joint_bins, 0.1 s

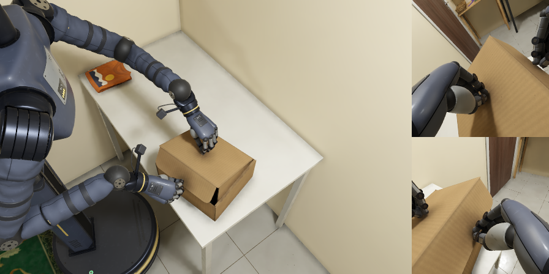R joints -33 13 -9 130 -20 -47 88, 399 -202 956, 50 43 -75, 65 -76 0, 0, tips 15 43 124, 21 53 126, 4 50 125, -13 51 122, -27 53 109. L joints 45 14 -67 89 47 -50 6, 505 -114 980, -1 -17 -99, -51 85 -14, 0, tips 15 -46 123, 21 -55 126, 4 -51 126, -12 -51 121, -28 -53 110. Torso joints 864. Base. Camera 347 -730 1933, 16 56 -81, 96 -27 0

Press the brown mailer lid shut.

128 126 128 126 126 132 129 0 128 128 128 128 128 128 128 128 128 128 128 128 128 128 128 128 128 128 128 128 128 128 0 128 128 128 128 128 128 128 128 128 128 128 128 128 128 128 128 128 128 128
